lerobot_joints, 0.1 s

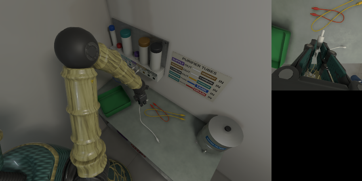R joints 152 6 -29 130 16 -20 18, 516 -467 287, 4 -7 -100, -87 -49 0, 13. Torso joints 790. Base. Camera 18 -454 1174, 57 3 -82, -5 -100 -7
{"j1.pos": 152.3, "j2.pos": 5.8, "j3.pos": -28.6, "j4.pos": 129.5, "j5.pos": 16.3, "j6.pos": -20.1, "j7.pos": 17.8, "grip.pos": 12, "t1.pos": 790.2, "forward.pos": 0.0, "left.pos": 0.0, "turn_left.pos": 0.0}

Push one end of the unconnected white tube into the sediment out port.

{"j1.pos": 152.0, "j2.pos": 3.6, "j3.pos": -26.4, "j4.pos": 124.7, "j5.pos": 16.2, "j6.pos": -25.4, "j7.pos": 18.5, "grip.pos": 0, "t1.pos": 790.1, "forward.pos": -0.1, "left.pos": 0.0, "turn_left.pos": 0.0}
